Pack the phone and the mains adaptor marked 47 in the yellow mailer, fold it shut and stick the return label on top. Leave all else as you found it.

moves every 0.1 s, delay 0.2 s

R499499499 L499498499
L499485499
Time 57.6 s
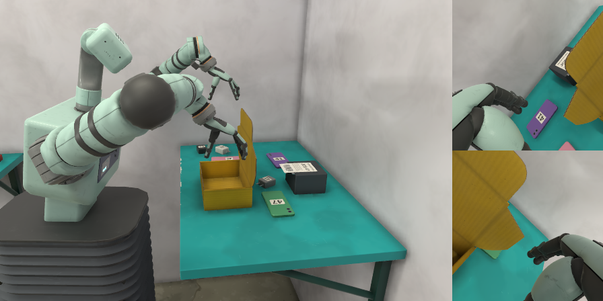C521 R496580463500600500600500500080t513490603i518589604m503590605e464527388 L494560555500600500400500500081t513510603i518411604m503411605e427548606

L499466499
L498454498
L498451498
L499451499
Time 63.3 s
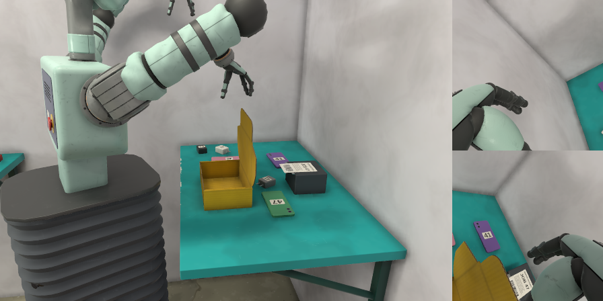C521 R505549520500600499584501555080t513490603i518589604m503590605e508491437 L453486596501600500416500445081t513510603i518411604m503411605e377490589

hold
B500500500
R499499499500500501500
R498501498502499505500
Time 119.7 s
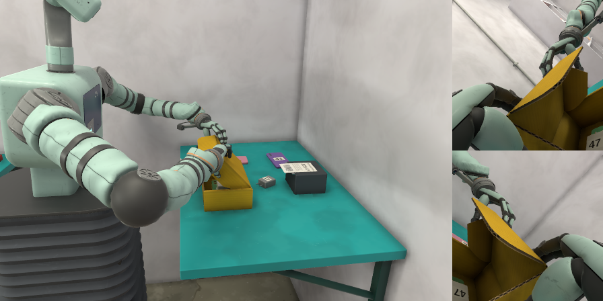C521 R493598483524576561529434570060t513503605i518576605m504575606e459568369 L488598527538576447456566561060t513497605i518424605m504425605e398580598

R494511497492484491500t500502499 L494512502511515493500
R497508497490484494500 L497509502512516496500
R498505497490488496500t500500499 L498505502510513499500t500499500
R501497495494493498500 L500497504506507500500t500501500
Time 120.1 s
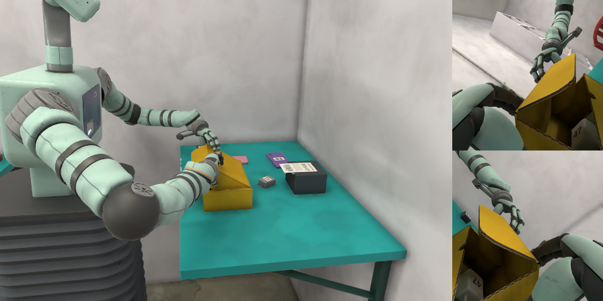C521 R490603482526576560506437577058t513505605i517576605m504575606e459568369 L485603527540576449475563574060t513496605i518423605m504425605e396585594

R505488493t500498500 L504488507i500503501
R512478490 L509478512i500503501
R519472485 L514472518
R522473476 L515473527e512482506
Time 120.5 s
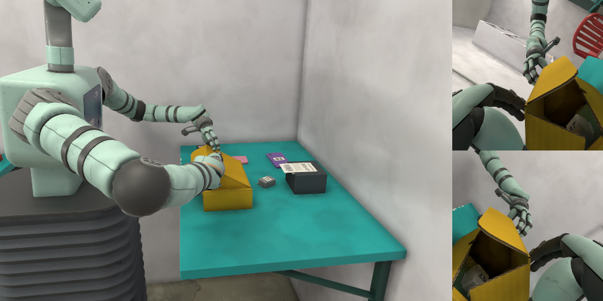C521 R492601479523579557498442582059t513504604i518576605m504575606e464557370 L487601530535580451483557580060t513497605i518424605m504425605e401582595

R520478471 L513477532i499501500e509483506
R511486480 L507485521i499499500
hold
L499498500
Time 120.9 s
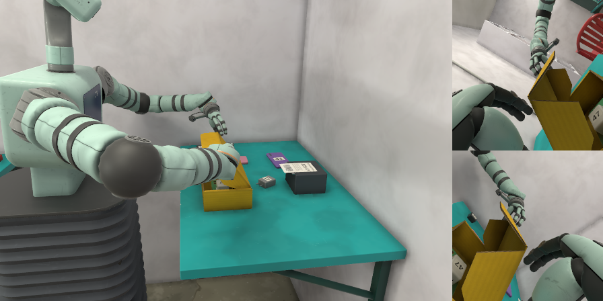C521 R501591469523579556498442582060t513503604i518575605m504575606e462546365 L493591542535580451483557580059t513497605i518426606m504425605e405575598

Li500499499
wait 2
L498498499
R498498499
L498498499
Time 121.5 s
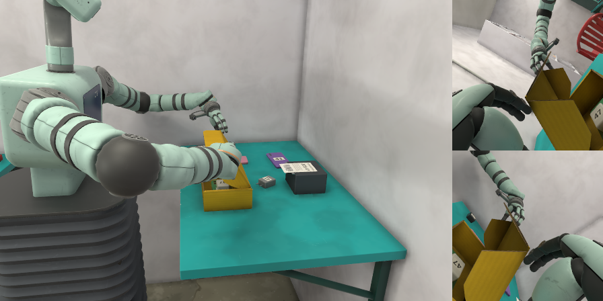C521 R502590469523579556498442582060t513503604i518575605m504575606e461545364 L493591542535580451483557580060t513497605i517425605m504425605e405574599

hold
hold
R495478490497509506500 L520486499503502503500
R491458483494518512500 L541475496505503506500
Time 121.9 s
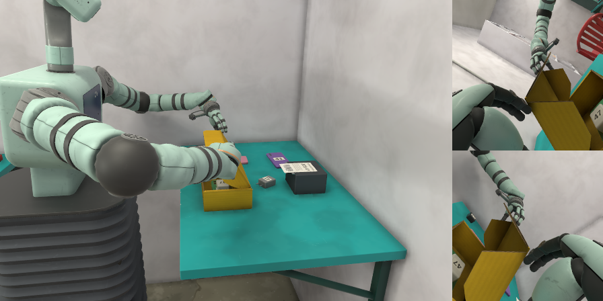C521 R501590469523579556498442582060t513503604i518575605m504575606e461545364 L493590542536580451483557580060t513497605i517425605m504425605e405574599

R490458493494520514500 L547481488506504507500
R491468510495520514500 L544495480507504508500
R494479531494521514500 L532515472507503508500
R495488547493521514500 L519531466507503507500
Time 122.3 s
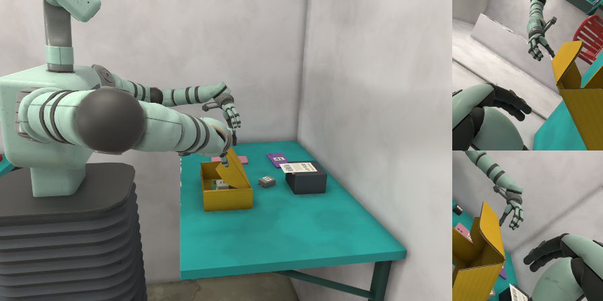C521 R498578465522586546523449583060t513503604i518575605m504575606e458524363 L507584540527585454483551584060t513497605i517425605m504425605e423568594

R494493555493520513500e523458575 L512538465506503506500
R493493558493520513500e514460583 L510539465505502506500
R493493558494520513500e503464587 L508539467505502505500
R493496555494520512500 L504538471505502504500
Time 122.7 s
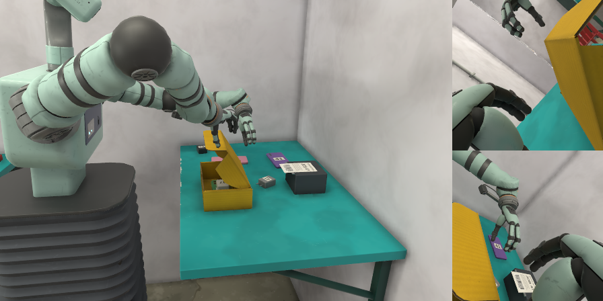C521 R496572482514594532559466574060t513503604i518575605m504575606e466503387 L518596526514591461482541589060t513497605i517425605m504425605e439569580

R494505542496515509500 L497533481503501502500
R494514528498509506500 L491527492
R497510514 L493515497501500500500
L497504498
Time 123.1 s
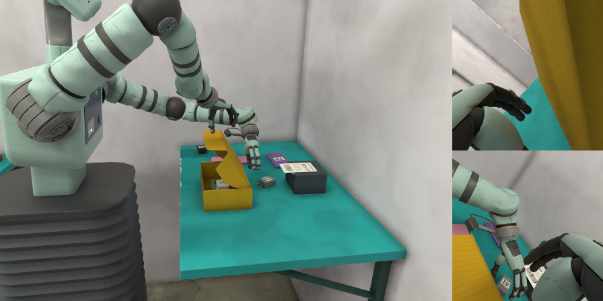C521 R494574505503598520583486554060t513503604i518575605m504575606e464491425 L519615514506594466482535592060t513497605i517425605m504425605e444576569

R498499499
hold
R498498499500500500500
R499499500
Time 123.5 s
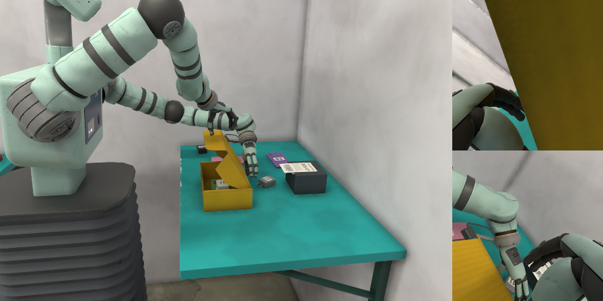C521 R493576507502598519584488553060t513503604i518575605m504575606e465492426 L518618514506594467482534592060t513497605i517425605m504425605e444576569

R499499500 L498498500
hold
hold
L499497499
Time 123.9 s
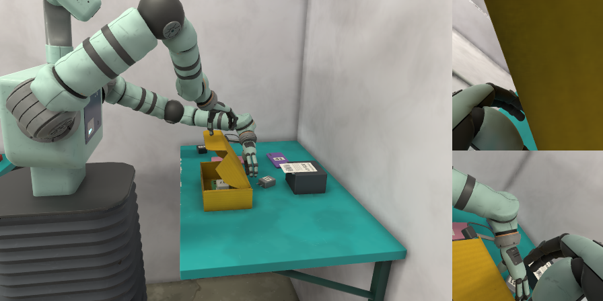C521 R493576508502598519584488553060t513503604i518575605m504575606e465492427 L518618514506594467482534592060t513497605i517425605m504425605e444576569

hold
hold
R498507499 L495503498
R496515498 L492506498e499502503
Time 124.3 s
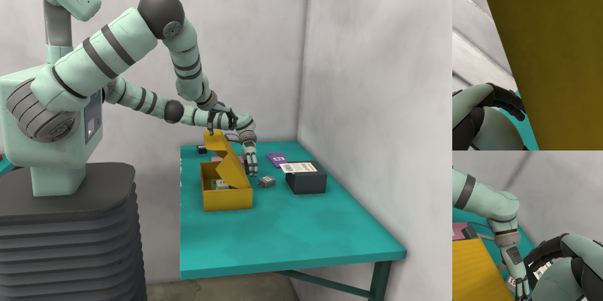C521 R493576508502598519584488553060t513503604i518575605m504575606e465492427 L518618514506594467482534592060t513497605i517425605m504425605e444576569

R491518498 L494503498
R486518497 L496500499
R485520497e508515505
R487521498t499500501e508516506
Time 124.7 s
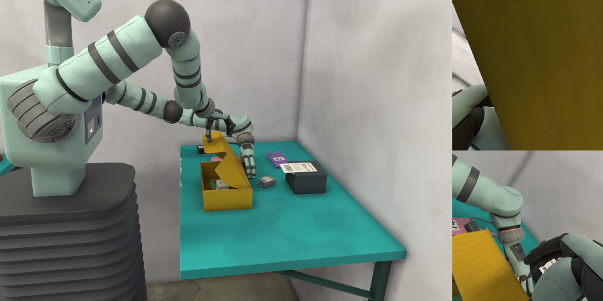C521 R490584507502598519584488553059t513503604i518575605m504575606e468498427 L516620514506594467482534592060t513497605i517425605m504425605e442577571

R492520498e508518506
R497519499
R500518499
R501516499t499502500
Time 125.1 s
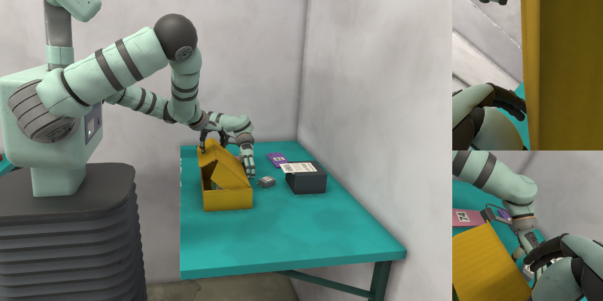C521 R486593507502598519584488553061t513501605i518575605m504575606e472505430 L516620514506594467482534592060t513497605i517425605m504425605e442577571

R502514499t498503500
R503512499t498504500
R503510499501500498500t497505500
R503509499501500497500t497506500
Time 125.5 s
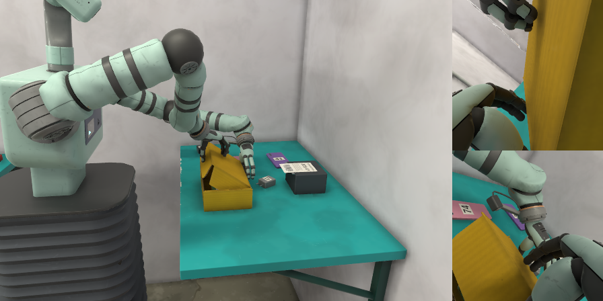C521 R487599507502598519584488553062t514500605i518575605m504575606e474510430 L515620514506594467482534592060t512497605i517425605m504425605e442577571

R500509499501500494500
R497509499501500491500t497507500e503514506 L499499498500500500500
R496508499501500490500t497508500e502513508
R497508499501500490500t497508500e503516506 L498498499
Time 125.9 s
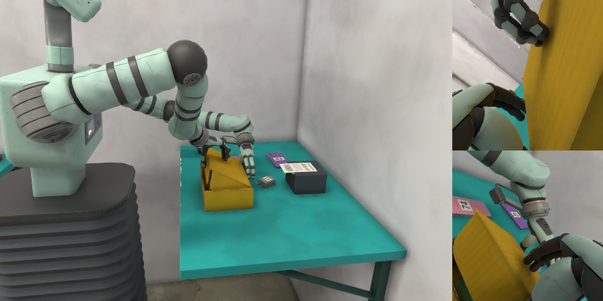C521 R488604507508598520583482552062t514500604i518575605m504575606e476515430 L516620514506594467482534592060t512497604i517425605m504425605e442577571

R497509499501500490500e505523502
R497508498501500492500t497507500e506526497 Lt502500500
R496504497500500503500e504511492
R494500497499500513500e501495491
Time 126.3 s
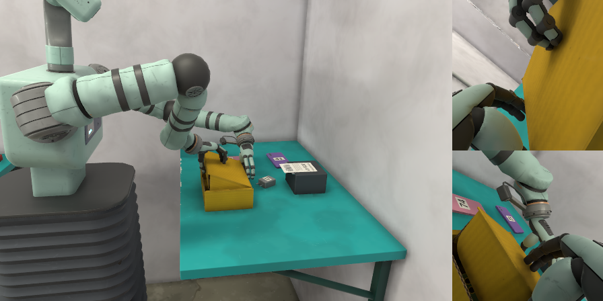C521 R486608507523595521580469552060t513503604i518576605m504576606e477525432 L515620514506594467483534592060t512497604i517425605m504425605e443577571

R493501497498500515500m499498500e500493493 Lt503500500
R492503498499500513500e499495498 L500496499
R489506498499500510500m500493500e500499499 L503482500
R486509497499499508500i500497501m501492500e501504500 L507468501t500499500
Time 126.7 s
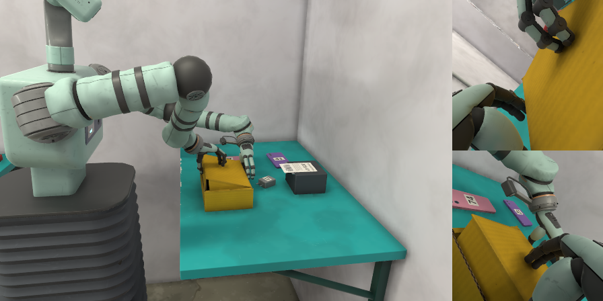C521 R484609506507598520584484552062t511504604i518577605m503581605e478523430 L515620514506594467483534592060t513497604i517425605m504425605e442577571

R487511497499499505500t501499501i500499500m501491500e501509503 L511465506502496501500t499500500
R490510498t502496501 L510468512504490502500
R494506499t502495500i500501500m500495500 L496476517506485503500t499500500
R497501499i500501500 L479485521508482505500
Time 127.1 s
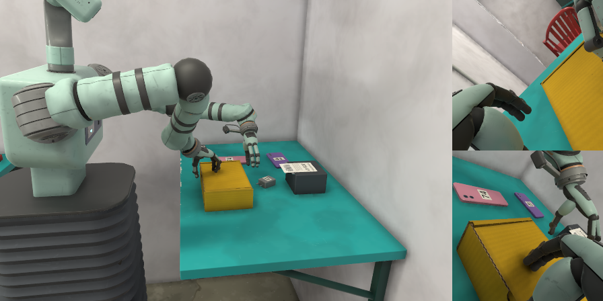C521 R479613505498598519585491553055t511507605i518574606m504575605e478524430 L520607516507595469478532592060t514497604i517425605m504425605e445571572

R501485500500501501500 L469489523508480505500
R508470500500501499500m500494501 L465490522508480505500
R527472501502504490500m500501500e497483496 L463490521508480506500
R545484502504507482500m500503500e500501501 L464490521509480506500
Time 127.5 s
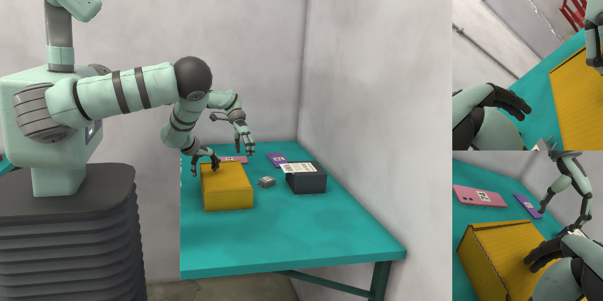C521 R479609505499598519585491552058t512503604i518575606m503572605e478523430 L510601526507598483450518585060t513497604i517425605m504425605e436562587

R555492502504508480500m500504500e503514502 L465491521509480506500
R557495502505508479500e504521503 L468492520508482506500
R557496503505508478500e503524507 L480495512505489504500
R557496504505509478500e504535504
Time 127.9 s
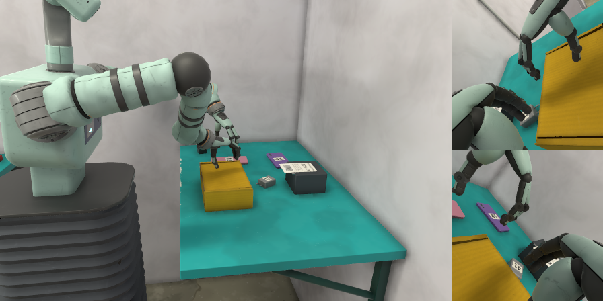C521 R504603507529593524584463541059t512503604i518575605m503575605e478524429 L493597538501600499424502565060t513497604i517425605m504425605e420546601

R556500504505509478500e503543505
R553503502504508480500e499540511
R531501501503504487500e498524510 L500498499500500500500
R509499500e499510504 L498498499
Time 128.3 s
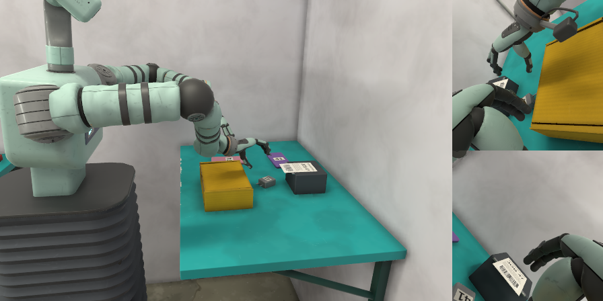C521 R527602509556580524574440529060t512503604i518575605m503576605e479535431 L491597539500600500422500562060t513497604i517425605m504425605e418545601

hold
hold
hold
hold
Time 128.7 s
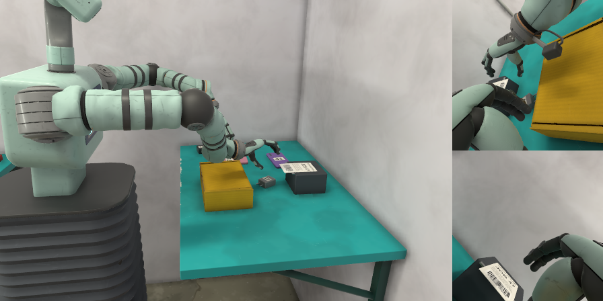C521 R532602510562575524570433526060t512503604i518575605m503576605e479541433 L491597539500600500422500562060t513497604i517425605m504425605e418544601

L500499498
L500499498
R499498498
hold
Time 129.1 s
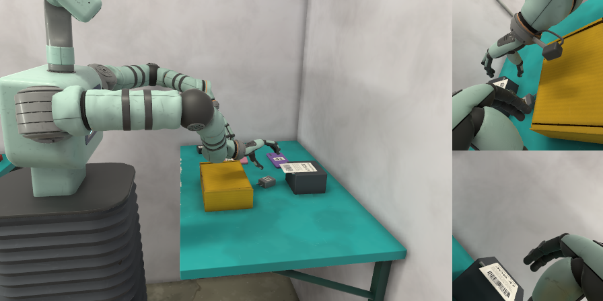C521 R533603510562575524570433526060t512503604i518575605m503576605e479541433 L491597538500600500422500562060t513497604i517425605m504425605e419545601

hold
hold
R505505501t501506500i500495500m500494500 Lt500494500i500507500m500506500
R510512503t501512500i500490500m500489500 Lt500488500i500513500m500511500
R512515503t500512500i500489500m500488500 Lt500488500i500513500m500512500
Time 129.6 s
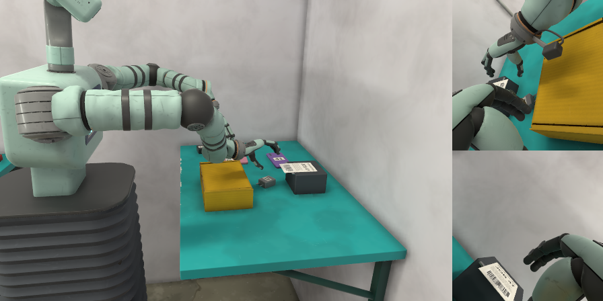C521 R533602509562575524570433526060t512503604i518575605m503576605e479541433 L491597538500600500422500562060t513497604i517425605m504425605e419545601

R512514504t500511500i500489500m500488500 Lt500496500i500503500m500501500
R512513503t500510500i500489500m500490500e495522507 Lt501485498i500509499m500504499
R512509504t500508500i500494500m500495500e494524504 Lt500498500i500502500m500504500
R512505503t500503500i500495500m500496500e495520506 Lt500498500m500501500
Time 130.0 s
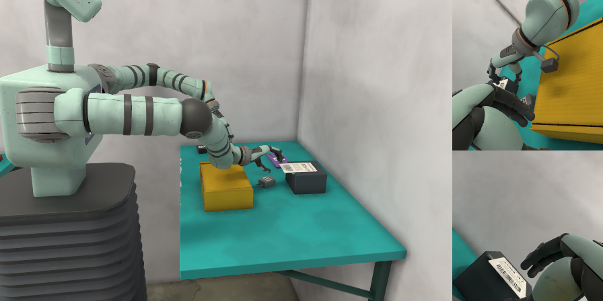C521 R538609511562575524570434526036t513515604i518564606m503563605e477548437 L492597539500600500422500562038t513486604i517437605m504435605e419545601

R512501503t500499500m500499500 Lt500487497i500509498m500506499
R511499503t500506498i500493498m500496499 Lt499501500i500499500m500501500
R509498503t500502500i500499500m500499500
R506497502t500505499i500497499m500498499 Lm500499501
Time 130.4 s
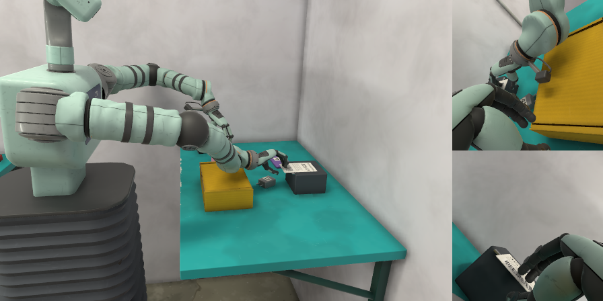C521 R544613514562575524570434526023t513521605i518556606m503557605e475555439 L491597538500600500422500562027t513479604i517441605m504437605e419545601

R505497501t500499501i500503501m500501501
Rm500501500
hold
Rt500499500
